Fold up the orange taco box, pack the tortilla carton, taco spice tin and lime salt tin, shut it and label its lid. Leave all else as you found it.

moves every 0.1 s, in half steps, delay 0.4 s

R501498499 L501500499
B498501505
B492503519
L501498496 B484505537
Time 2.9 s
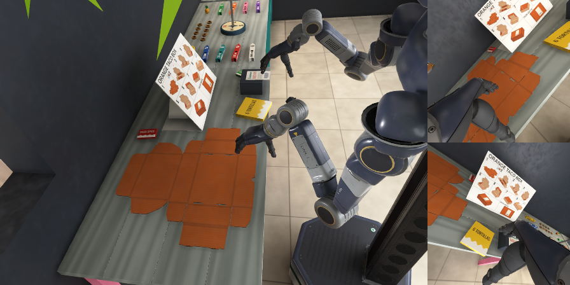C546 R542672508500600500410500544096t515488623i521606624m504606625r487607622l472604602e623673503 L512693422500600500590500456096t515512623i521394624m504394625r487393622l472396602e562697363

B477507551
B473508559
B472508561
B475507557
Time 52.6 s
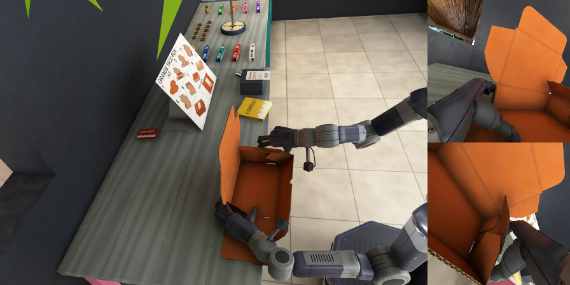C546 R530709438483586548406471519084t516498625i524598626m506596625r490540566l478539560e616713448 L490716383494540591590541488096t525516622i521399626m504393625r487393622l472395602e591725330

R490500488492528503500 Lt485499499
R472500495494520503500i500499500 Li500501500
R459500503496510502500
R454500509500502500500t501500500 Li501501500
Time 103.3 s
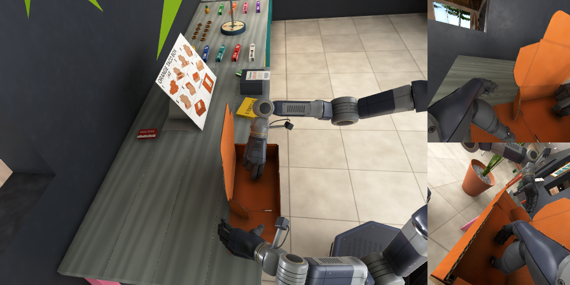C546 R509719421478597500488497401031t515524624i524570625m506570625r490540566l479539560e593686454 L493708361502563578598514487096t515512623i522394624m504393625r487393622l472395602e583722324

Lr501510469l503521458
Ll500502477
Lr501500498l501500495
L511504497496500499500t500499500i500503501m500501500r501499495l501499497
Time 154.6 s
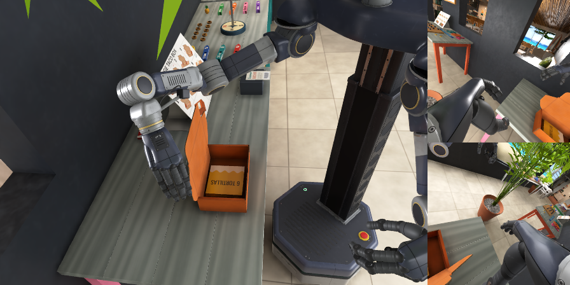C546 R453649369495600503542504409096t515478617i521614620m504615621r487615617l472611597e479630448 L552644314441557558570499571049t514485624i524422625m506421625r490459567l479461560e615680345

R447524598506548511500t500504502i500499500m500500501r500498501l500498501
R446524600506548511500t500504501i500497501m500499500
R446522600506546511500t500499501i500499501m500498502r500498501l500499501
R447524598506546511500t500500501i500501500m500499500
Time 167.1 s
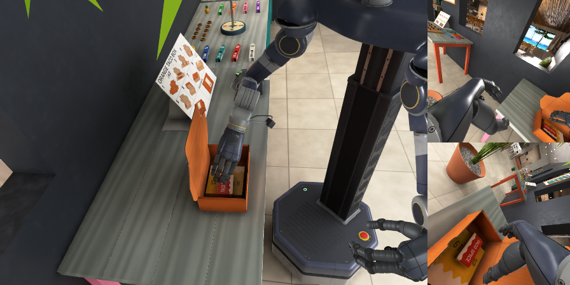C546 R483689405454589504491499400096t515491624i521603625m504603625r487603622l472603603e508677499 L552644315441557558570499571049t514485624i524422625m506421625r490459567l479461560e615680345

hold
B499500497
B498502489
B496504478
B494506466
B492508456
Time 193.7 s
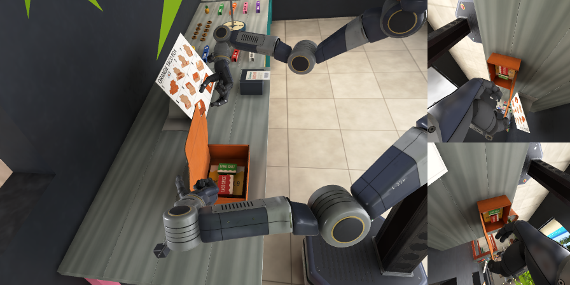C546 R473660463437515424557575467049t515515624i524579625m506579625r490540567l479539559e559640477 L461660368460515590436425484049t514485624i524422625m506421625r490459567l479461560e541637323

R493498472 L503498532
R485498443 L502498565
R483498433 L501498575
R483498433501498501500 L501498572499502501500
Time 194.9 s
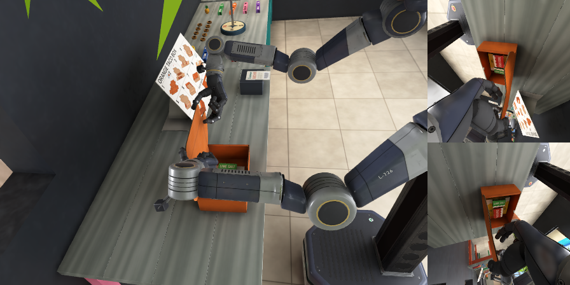C546 R467660440442517421552583480049t515515624i524579625m506579625r490540567l479539559e557641467 L461660392465517592445417494049t515485624i524422625m506421625r490459567l479461560e540639333

R507504493536486526500e514514505 L510504507473514535500t499501500
R507506493532488530500t499499500i501502500m500502500 L510508507477514536500t499502500i500497500m500498500
R510510493531488531500t498499500i501503500 L512508505480512539500
R510510493530486533500i502504500 L512510505480512542500t498500500i500497500m500498500
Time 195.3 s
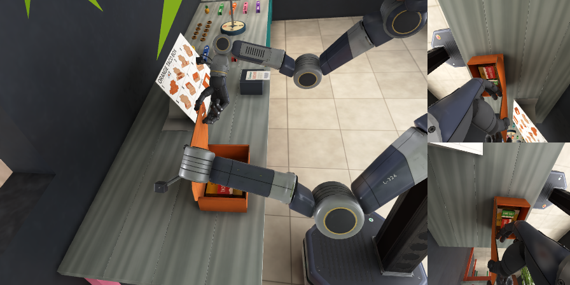C546 R468661440444524421532595506050t516514625i523579625m506579625r490540567l479539559e561647466 L462661393468524592471405515050t516486624i524422625m506421625r490459567l479461560e543643330

R510512493531486534500t497500500i502505500m500501500 L512512505479514540500t497500500i501497500m500499500
R510514493532486533500 L512514505477514539500t497499500
R508518494534486528500t496501499i502505500 L510516504477512536500e525520488
R508520494534488526500t497501500i502502501 L510518504476512535500t498499500i501499500
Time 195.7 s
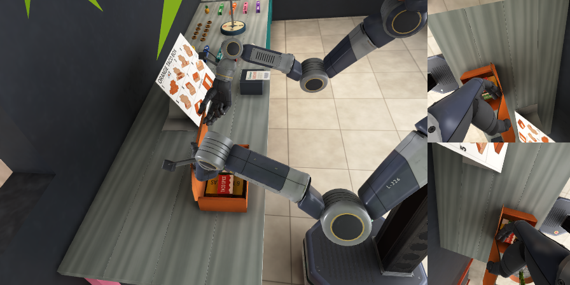C546 R470662438446532422508594532053t517511625i522579625m506581625r490540567l479539559e566652467 L464662394469531590502406533054t517489624i523420625m506419625r490459567l479461560e547647328

R510520495531488526500t499513499i500495500m500494499r500500498l500500499 L510522501477512533500t499487499i500505500m500506499r500500498l500500499
R508522497528490526500t500525496i499489499m500488497r500500497l501500498 L510522501480510530500t500474496i500512499m500512497r500500497l501500497
R507522501525492523500t501535492i499484497m499484496r500500497l501500497 L508520497483508530500t501464492i499516498m499516496r500500497
R507520504522494523500r500500497 L507520493484506529500t501471492r500500497l501499497
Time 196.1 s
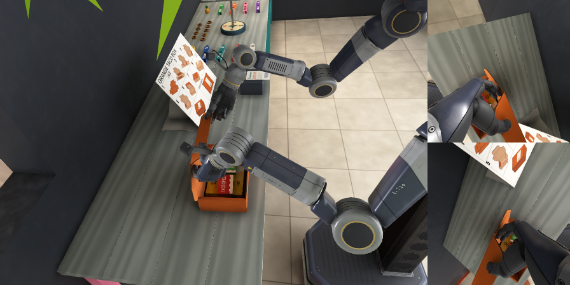C546 R472665437446538425482582554055t517511624i523579625m506581625r490540567l479539559e573659466 L466665394469538587532418547056t516490624i523420625m506418625r490459567l479461560e553652326

R507520507521496522500t497491502i501505502m500504503r500500502l500500502 L504518490485504527500t497509502i501495501m500496503r500500502l500500502
R506516508518498516500t496480505r500500502 L503514491489502520500t496521505r500500502l500500502
Rt495476504i501508502 L501508496495500509500t495524505
Rt497486501r500501501 Lt497515501r500500501l500500501
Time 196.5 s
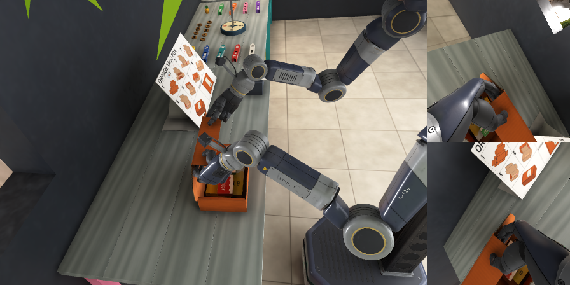C546 R473669437444543429464564567019t518533621i523566623m506567622r490540564l479539557e581664465 L468669394466542584554436555019t518466621i523433624m506433622r490460564l479461557e560657324

Rt497493500
R503498500500500500500t498498500i500502500r500500501 L503498500500500500500t499503500
Rt498502500 Lt499499500
Rt499504500 Lt499496500
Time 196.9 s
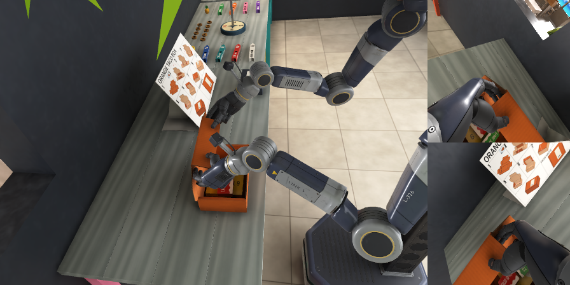C546 R474672438441544432456554572042t515516625i524572626m506574625r490540565l479539559e587667463 L468671393462544581562446558043t515484625i524427625m506426626r490460566l479461558e565661324

R503500503510502504500t499506500 L501500496492498506500t500494499
R507502510529506510500t499507500 L504502490477492516500t500493499
R510498512540510513500t499508499 L507500487465490523500t500492499
R513494512541510511500t499508499 L508494486461490524500t500493499
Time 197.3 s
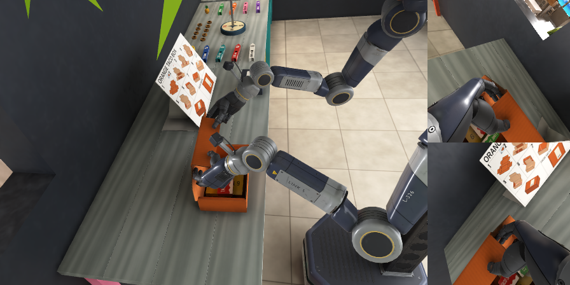C546 R474671438441544432457554572047t514511625i524574625m506574625r490540566l479539559e588667463 L468671393462544582562446558048t514489625i524426625m506426626r490460566l478461559e565661324

R510490510541510511500t499506499m500501500 L507490487463490523500t500496500i500499501m500499500
R507490507540506513500t499504499 L504490490465492523500t500497500i500499500e497500503
R506490505537504513500t499500499i500503500m500504500 L504492493468496522500t499501500i500497500m500496500
R505492507537502513500 L503492491468498522500
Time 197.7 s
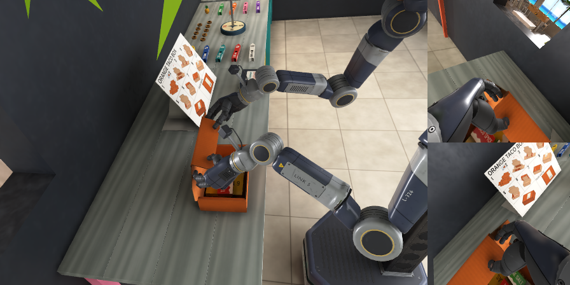C546 R475672440435553446457533584043t515516625i524574626m506574625r490540566l479539559e590668462 L469672390452553570564467569043t515484624i524426625m506426626r490460566l478461559e567662326

R503492506536498511500t499496500i500505500m500505500 L503492494470502521500t498504500i500495500m500495500
R500490506533494512500t499496500 L498490496471506519500
R495488506532486510500t499494500i500505500m500505500 L491488497471514517500t498506500i500495500m500495500e495492485
R487486505530478506500t499494500 L487488499472524512500e490486472
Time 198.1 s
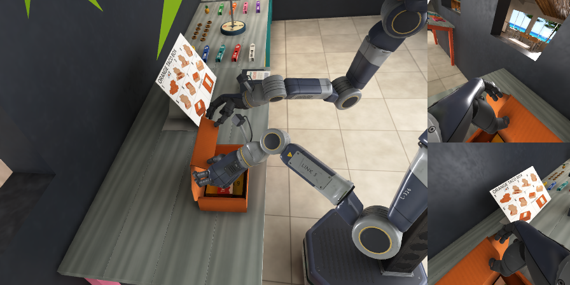C546 R477670443428560466459503591043t515518624i524576626m506576625r490540566l479539559e593670460 L469670387439560552564497577045t516483624i524424625m506424626r490460566l478461559e568663327

R489488503523478502500 L489490500480522506500t498503500
L494494500492510503500
R500496500t499499500
Lt498499500
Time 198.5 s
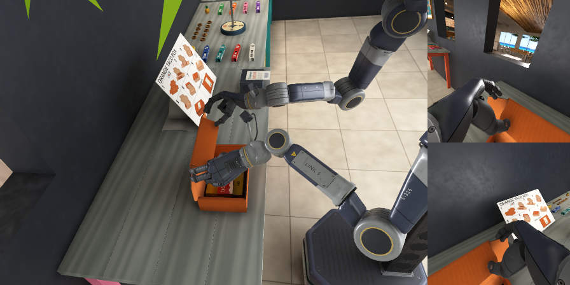C546 R476667444425562475453477585055t515512624i524581626m506582626r490540566l479539559e596670460 L468667386435562544568523569056t515489625i524419625m506418626r490460566l478461559e569663325

Rt499500500 Lt498498499
Rt500501500
Rt501502501 Lt499497500
R500502500 Lt499497500
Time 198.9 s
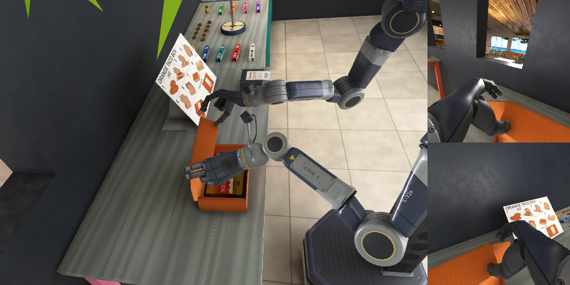C546 R474666445427563474447471580059t514509624i524582626m506583625r490540566l479539559e596670461 L466666386437563545573529562060t515492625i524417625m506417626r490460566l478461559e568662322

Rt500502500
Rt500501500
hold
hold
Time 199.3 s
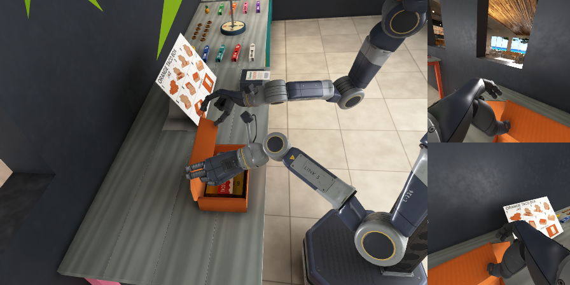C546 R474666445427563474447471580058t515510625i524582626m506583625r490540566l479539559e596670461 L466666386437563545573528563058t515490624i524417625m506417626r490460566l478461559e568662322

R494502503497490494500t499497500i500503500m500503500 L496502502501510496500t499503500i500497500m500497500
R487502505494480492500t499495500i500505500m500504500 L489502500504520490500t499504500i500496500m500496500
R485502505493476490500t498493500i500505500m500504500e481488532 L484502499504522487500t499507500i500495500m500496500
R485504502491478486500t499494499i500504500m500504500 L486504501504520484500i500497500
R487508505485486478500t499494499i500503500 L489508498508514474500t500507500i500497500m500497500
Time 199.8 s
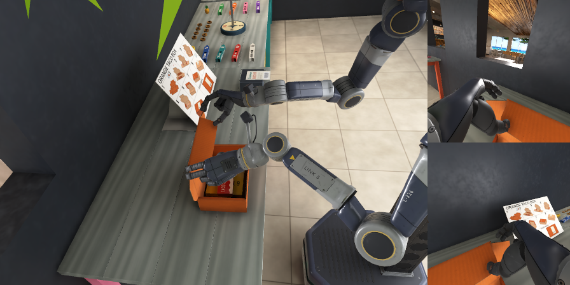C546 R474667445427563474447472580057t516511625i524582626m506583625r490540566l479539559e596670461 L466666386437563545573528563057t515489624i524417625m506417626r490460566l478461559e568662322

R490512505479492467500t499495499i500503500m500503500 L490512496513506463500t500506500i500497500m500497500e455456480
R493516507476502461500 L490516496514498456500t500505500e450454492
R493520507474512460500 L493518496515488454500e452462507
R496520507479528467500 L496518496511472461500e460478526
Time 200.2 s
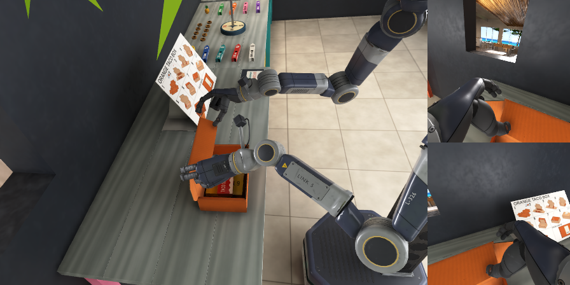C546 R471668445438567459432481571068t515505625i524588626m506588625r490540566l479539559e592668467 L464668387451567555584519551067t514494624i524412625m506413626r490460566l478461559e564657317

R499518507486544474500t500501501 L498518496506456470500t500499501e466488539
R504516501488552475500t500502501 L504516498506450473500e469490545
R508512497485554475500t500503501 L508512500509448473500t500497501e471488546
R512508492482552475500t501506501i500499500m500497500r500500499 L516508504510448471500t501498500i500501500m500501499e471488546
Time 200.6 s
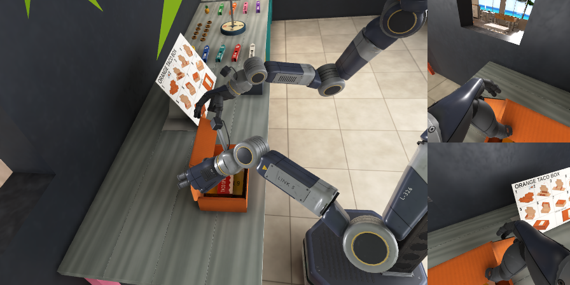C546 R470672446457573446432514572076t515500624i524591626m506590625r490540566l479539559e581662472 L462671386472573563584486553076t514501624i524410625m506410626r490460566l478461559e555648315

R517506488479552475500t503510501i500497500m499495500r500501498l500500499 L521506506512448470500t502493500i499504500m499505499r500500498l500500499e473486546
R518504484481548477500t504511501i500496500m499493500r500500497l500500498 L522502512513454471500t502493501r500500497e476486543
R516502480482540478500t503510500r500500497l500500497 L522500515513460474500t502491501i500505500m499506500l501500498e479486540
R513500477484532482500t503510500i500496500m499494499r500500497 L521500519512468478500t501491500i500505500m499507500r500500497l501499498
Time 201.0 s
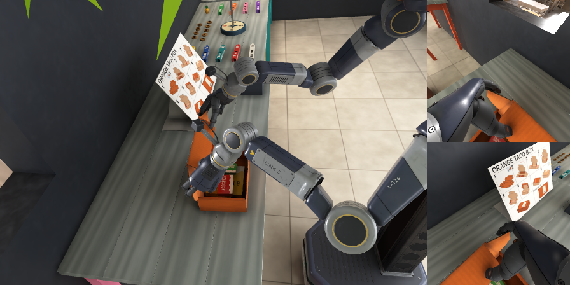C546 R470675447454576453467535588077t513499624i524591626m507592625r490540566l479539559e572657467 L462675385468575557554465576077t514501625i524410625m507409626r490460566l478461559e548646323

R510500474484528488500t503510500i500495500m499493499r500500497l501501498 L515498522511474483500t501492500i500505500r500500497l501499498
R508500474486522492500i500494500m499493499r500500497l501501498 L512498522511480488500t501493499i500505500m499508500r500500497l500500498
R505500477488514495500t502503500m499493500r500500497l501501498 L512498519510486495500i500505500m499508500r500500497l500500498
R502500483493508499500t502500500i500497500m499494500r499501498l500501498 L508498512t501498500i500504500l500500498
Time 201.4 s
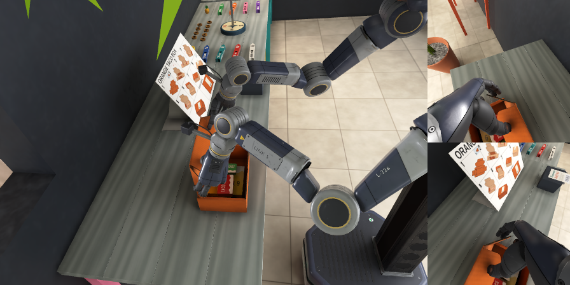C546 R473676444453577458505550586065t512508625i524587626m507588625r490540563l479539557e565653462 L466676387465577553516449585066t514494625i523414625m507412625r490460564l478461558e543644332

Rt501498500i500499500m499496500 L503498506503498500500i500504500m499507500r500499498l500499498
Rt501497500i500501500r500501501l500500501 Lr500499500l500499499
Rt501497500m499498500r500500502 Lt500501500r500499501l501500501
R501496499503496503500t501497500r500500503l500499502 L501496501499504501500t500502500r500500502l501501502
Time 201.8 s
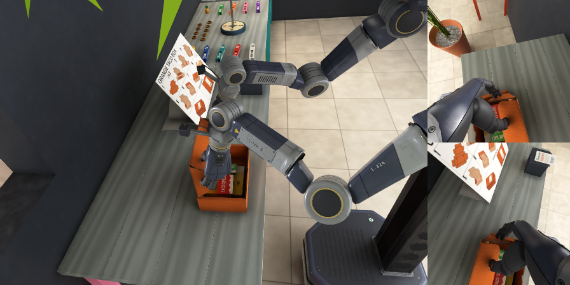C546 R475676439451576458523558578050t514517624i524581626m507584625r491540560l479540555e563651458 L469676392463576553498442581051t515484625i523420625m507418625r490460560l479460555e542643337

R500484503513486509500m500499500r500500503l500499502 L501484499491516513500i500499500m500504499r500500503l501501503
R500472508523474519500t500498500i500501500l500499502 L497472494483528525500
R503466511529468522500r500500502l501500502 L498466490480532528500t500501500r500500502l500500502
R503466511531468523500 L498466490478534529500r500501502e503496467
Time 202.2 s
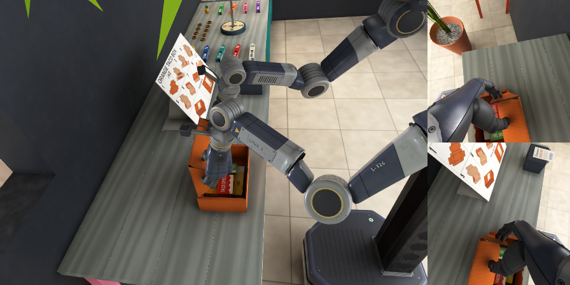C546 R475676438451576458524559577052t515515624i524581626m507582625r490541560l479540555e563651458 L469675392463576553496441581048t515485625i523424625m507419626r490459559l478459554e542643337

R500466511531468523500 L497468489478534529500l500500501
R500466511529468522500r500500501l500500501 L495468487477534528500
R500470511528466517500t500498500i500502500m500501500e519508529 L495470490478534526500t500502499i500497500m500499500r500500501l500501501
R498476511527464515500t500497500i500503500m500502500r500499501l500500501e517504532 L493474490478536523500t500501499i500495500m500497500r500500502
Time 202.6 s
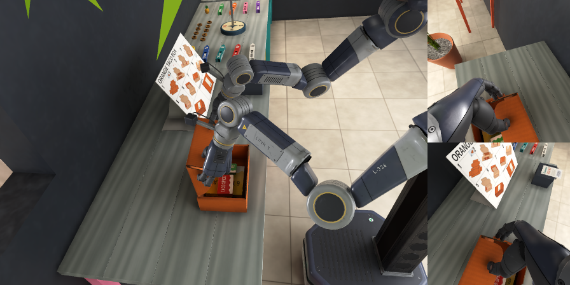C546 R475671440449577461504548588056t515512624i524582626m507583625r490541563l479539557e565653460 L468670391461576552519452586051t515488625i523423625m507421625r490459563l479460557e543644333

R492484514524462509500t500493500i500507500m500507500r500499501l500500501 L488482489479538516500t500507500i500489500m500489500l500500502
R489488515523458505500t500496500i500504500m500504500r500500501 L485488489479542511500t500502500i500495500m500495500
R486490515523458505500t500497500i500503500m500503500r500500501 L484490491478542509500t500505500i500494500m500494500e500478465
R486490515523458502500t499500500i500499500 L483488492478542509500t500501500i500498500m500498500e499474466
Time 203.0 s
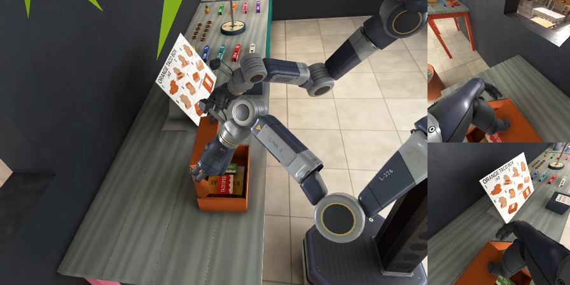C546 R474663443447577465474525593056t515511624i524582626m507582625r490541564l479539558e570656466 L467664388458576549550474583051t515488625i523423625m507422625r490460564l479461558e545643325

R488490516523458502500t500501500 L484488491479542511500e499476469
R489490515524458503500t500501500i500501500 L484490491479542511500t500499500i500501500m500501500
R488490513524458503500t500506500i500499500m499497500r500500499 L484490491479542508500
R486490515523458502500t500511500i500496500m499494500r500500497l500500498 L484490491479542508500t500498500i500502500m500502500
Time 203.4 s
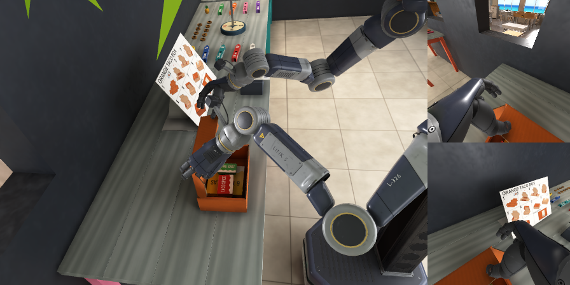C546 R472661446454581464445506583067t515506624i524588626m507587625r490540566l479539559e573656472 L464661386466581548575493565064t516492624i523414626m507414625r490460566l479461560e546640317

R488494513521458503500t501519499i499491500m500490499 L486492492481544509500t500495500m500502500l500500499
R490498510520456502500t499500500i500499500m500499500r500500501l500500501 L486496492481544509500t500498500i500502500l501500500e495466479
R493504507516454501500t499492500m500503500 L490504496485546508500t500495500i500502500m500503500l500500499
R493512505511454502500t499490500i500502499m500503500e498478528 L493512499489546506500t499500500i500499500m499500500l500501500
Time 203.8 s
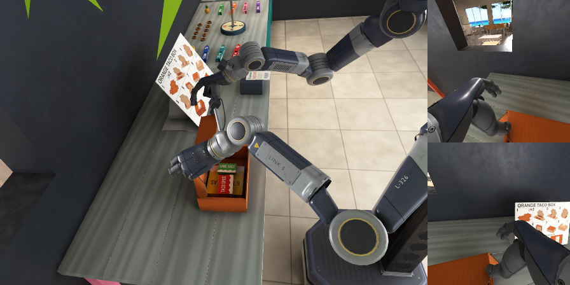C546 R469659449464587466421492561065t515507624i524588626m507587625r490540566l479539559e573654478 L460659384475587543592508537065t515493624i523413626m507413625r490460566l479461560e546635311

R494518503510454504500t500495500m500501500 L494518500492548506500i500501500m499500500
R494518503509452503500t500499500i500499500 L494518500492548506500m500501500l500500501
R496518502509452503500 L494516500492548506500t500501500m500501500
R494518503509454503500t500501500m500499500 L494518500493548505500t501500500i500499500m501500500
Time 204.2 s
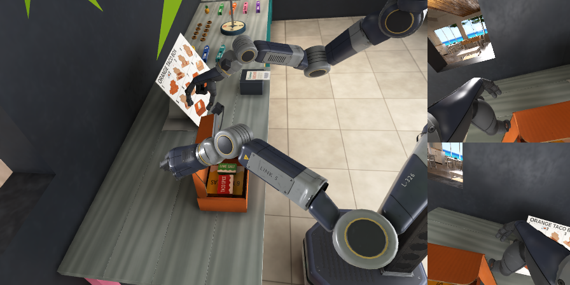C546 R466659451475591468406484529054t515514625i524584626m506583625r490540565l478539559e572649484 L457659382484591538599516502059t515490624i523415626m507416625r490460566l479461559e545628306

R494520500509454503500 L496522502493546505500i500501500m500501500
R496526499509456503500 L497528503493544505500
R500544497507466501500 L502544504493536502500
R504556493506478500500 L507556507496524502500
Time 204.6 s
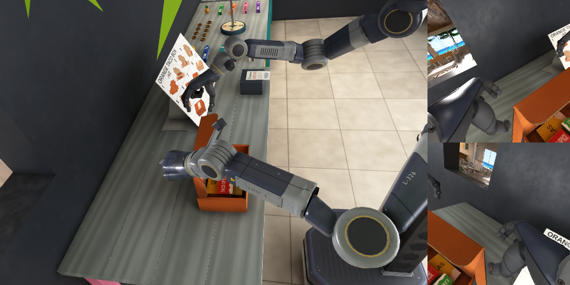C546 R465664451485593467402481492059t515510624i524583625m506584625r490540566l478539560e571645488 L455663382494593535592519465059t515490624i523416626m506417625r490460566l478461560e544626306

R515538484503488503500 L520536513497512503500t499500500e500512511
R527510474502496507500 L533510517499502507500
R534500466502498510500 L540498521500502511500
R534500463502496513500 L543500524502504513500
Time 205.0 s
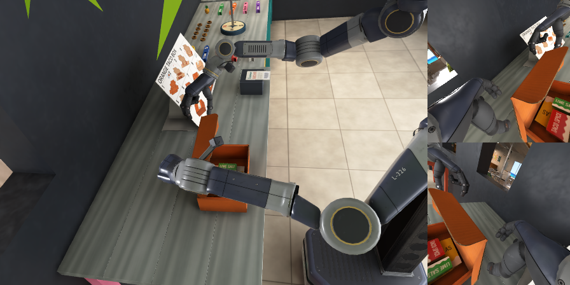C546 R464671451494595470410481461058t515510624i524583625m506583625r490540566l478539560e566641486 L454671383503595531576518437058t516490624i523417626m506417625r490460566l478461560e541629314

R531504463502494513500e528526499 L541504527503506514500t501500500
R530506465501492517500t502500500 L539508525503508517500t502499500
R533512473497492521500t503501500 L542512517506508520500t503499500
R542518481495492526500 L544516505511508524500
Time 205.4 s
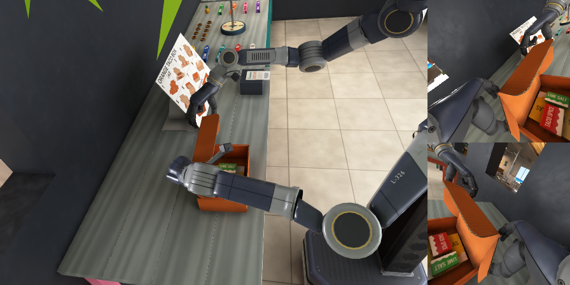C546 R468676446491595471413478455058t514510624i524583625m506583625r490540566l478539560e570646485 L460676386500595530571521433058t514490624i523417626m506417625r490460566l478461560e544633312

R546522488495492528500t504502500 L545520498515508528500
R546524491494492530500 L546524494517508526500t504498500
R542528496493490529500 L542528493515508525500e573562513
R537530496493490529500t503502500 L537530493514510526500
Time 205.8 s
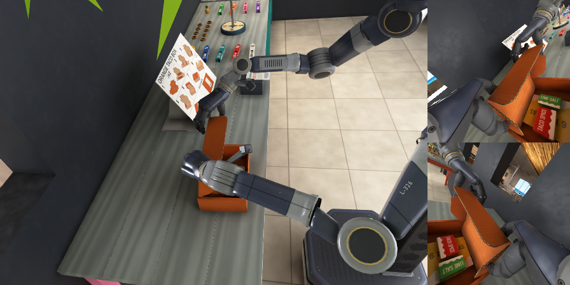C546 R474678440480593471420467451059t513509624i524583625m506583625r490540566l478539560e579654484 L468678391489594533564532430058t513490624i523417626m506417625r490460566l478461560e551640309

R532534497494490527500i500499500 L532532495512512525500t503498501
R531534499497488524500 L530532495512512522500
R527532500498490520500t503501501 L525530493509510519500i501501500
R521526501498492517500i500498500 L521526492508508515500
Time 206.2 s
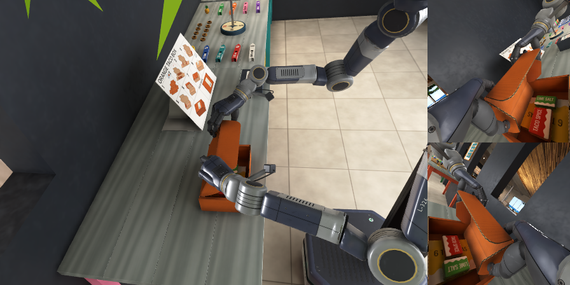C546 R483682438462585465433448448058t515510624i523584625m506583625r490540566l478539560e594665478 L476682390473585544551552431058t514490624i523416626m506417625r490460566l478461560e568655309

R513516501499494510500 L513516495505506507500i500501500
Ri501497500 L506506500
L501500501500500500500
Rt500503500i500498500m500498500
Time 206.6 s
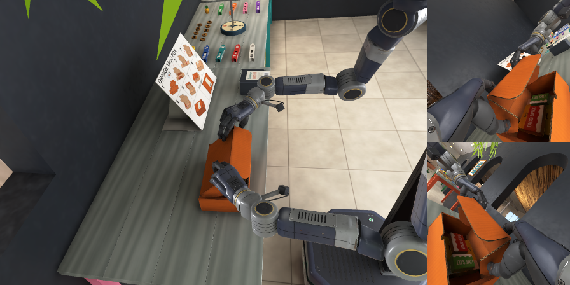C546 R489689437449576459448435445058t515511624i524584625m506583625r490540566l478539560e603670470 L482689389462575554534565433058t515489625i524416626m506417625r490460566l478461560e580665316

R503498500500500497500t500505500i499498500r500500499l500500499 L503498500499500499500t502501499i500499500m500498500
R506494500508504486500t500501500i500499500m500499500r500500499 L506494497485496489500
R509488503519510474500t501499500i501500500m500502500r500500501l500500501 L507488495475490480500t502503499i500497500m500497500e481472450
R509484505523512469500t501497500i501501500m500503500r500500501l500500501 L508486491471486476500e468456438
